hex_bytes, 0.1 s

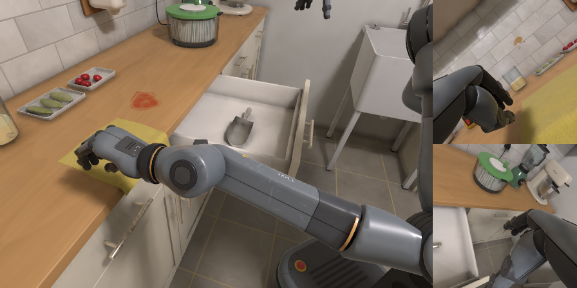R 307 177 875, 0 100 0, -44 0 90, 96, tips 17 -13 122, 29 106 124, 6 107 125, -18 107 121. L -208 352 361, -62 75 24, 69 66 -29, 10, tips 16 -32 124, 24 -58 126, 6 -58 125, -14 -60 121. Camera 570, 2 64 77, 100 -3 0

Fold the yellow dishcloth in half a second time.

8008008008008008000008008008008008008008008008008008008007FB8807BA8A67F27E68C28008008008027F17FC800800800800800800
